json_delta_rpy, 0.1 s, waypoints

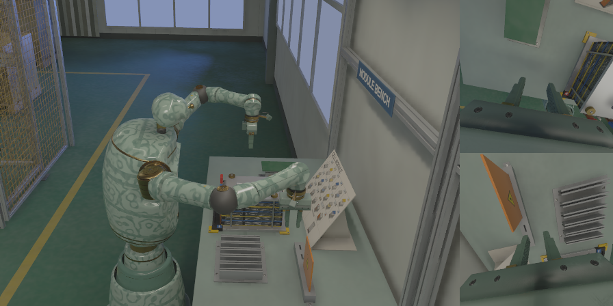R 597 -301 212, -1 0 -100, -100 6 1, 28. L 495 337 247, 0 0 -100, -5 -100 0, 44. Base. Camera 288 -1688 1155, 5 90 -43, 100 -4 2

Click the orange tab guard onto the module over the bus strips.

{"right": {"position": {"x": 38.6, "y": -69.1, "z": -14.7}, "rotation": {"roll": 0.0, "pitch": -0.5, "yaw": 0.5}}, "left": {"position": {"x": 0.4, "y": 0.6, "z": -0.1}}, "base": {"forward": 0.1, "left": -0.5, "turn_left": 0.0}}
